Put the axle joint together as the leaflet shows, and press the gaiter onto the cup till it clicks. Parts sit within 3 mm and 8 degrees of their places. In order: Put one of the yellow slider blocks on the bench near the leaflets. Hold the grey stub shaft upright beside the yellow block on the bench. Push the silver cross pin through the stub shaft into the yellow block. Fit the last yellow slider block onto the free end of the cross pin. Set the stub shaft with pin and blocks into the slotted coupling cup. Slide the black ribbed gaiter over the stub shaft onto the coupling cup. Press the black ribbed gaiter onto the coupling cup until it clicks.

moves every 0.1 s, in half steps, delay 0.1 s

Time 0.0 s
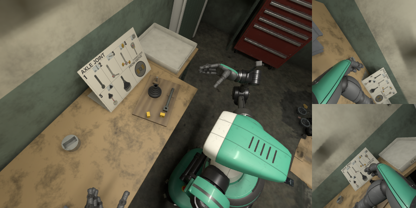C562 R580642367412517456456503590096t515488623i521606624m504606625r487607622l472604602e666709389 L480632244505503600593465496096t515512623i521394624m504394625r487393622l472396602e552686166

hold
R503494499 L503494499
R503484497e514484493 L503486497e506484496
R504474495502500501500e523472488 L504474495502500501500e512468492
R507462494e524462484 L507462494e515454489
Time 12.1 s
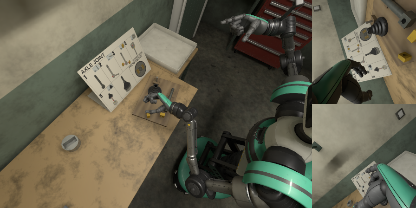C562 R589594388417517447447503585072t515488623i515606624m506543575r490540566l478539560e704643404 L509672337412546486515499401044t515483624i524424625m506424625r490460566l479461560e570694252

L554570525509494458500e512506512
L532562516506494470500e512508503
L511554509503498482500
L497544503
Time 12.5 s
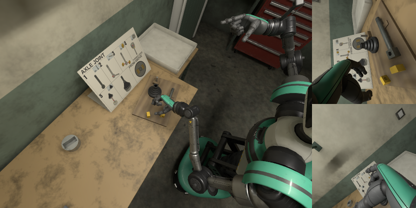C562 R589594388417517447447503585072t515488623i515606624m506543575r490540566l478539560e704643404 L519687342429569486519500402044t515483624i524424625m506424625r490460566l479461560e575696256

L490530498
L494514498
hold
L500498500
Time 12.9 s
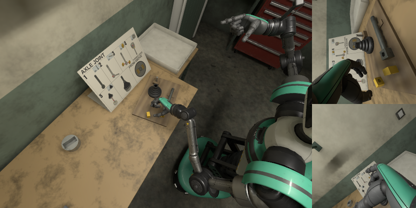C562 R589594388417517447447503585072t515488623i515606624m506543575r490540566l478539560e704643404 L518693342430570487519500402044t515483624i524424625m506424625r490460566l479461560e577698254

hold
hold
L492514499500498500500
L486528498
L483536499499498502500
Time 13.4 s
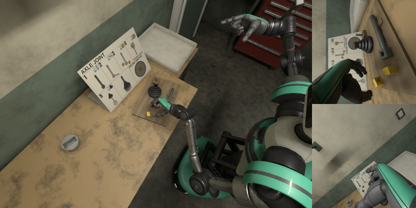C562 R589594388417517447447503585072t515488623i515606624m506543575r490540566l478539560e704643404 L517695342430570486520500402044t515483624i524424625m506424625r490460566l479461560e577698254

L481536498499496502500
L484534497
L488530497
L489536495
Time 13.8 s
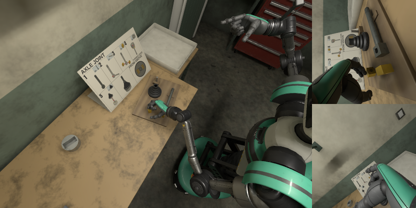C562 R589594388417517447447503585072t515488623i515606624m506543575r490540566l478539560e704643404 L514700342429569485521501402044t515483624i522425625m506424625r490460566l479461560e578699253

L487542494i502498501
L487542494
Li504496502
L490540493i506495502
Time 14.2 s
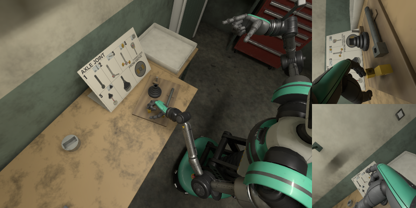C562 R590593387417517447447502585072t515488623i515606624m506543575r490540566l478539560e704643404 L513701342428568488520505402043t515483624i519427624m506424625r490460566l479461560e578699251

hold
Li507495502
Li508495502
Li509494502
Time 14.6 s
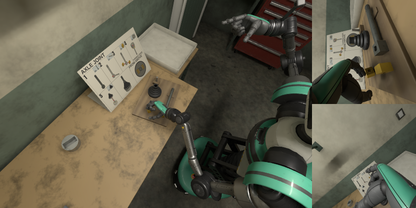C562 R590593387417517447447503585072t515488623i515606624m506543575r490540566l478539560e704644404 L512701341427568488521505402044t515483624i519425624m506423625r490460566l479461560e578699251

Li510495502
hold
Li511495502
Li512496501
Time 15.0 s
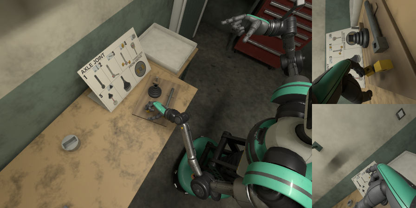C562 R589593387417517447447503585072t515488623i515606624m506543575r490540566l478539560e703643404 L510702341427567487522505403045t515483624i519424626m506423625r490460566l479461560e578699251

Li512496501
L511532505i513496500
L517520507
L522506509i513497500
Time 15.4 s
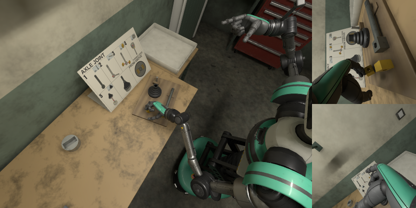C562 R589593387417517447447503585072t515488623i515606624m506543575r490540566l478539560e704643404 L510701340427567486523505403045t515483624i521423626m506423625r490460566l479461560e578699251

L523498508i513497500
L515490506
L513484516493498497500
L513480530494496498500i502498500e481482533
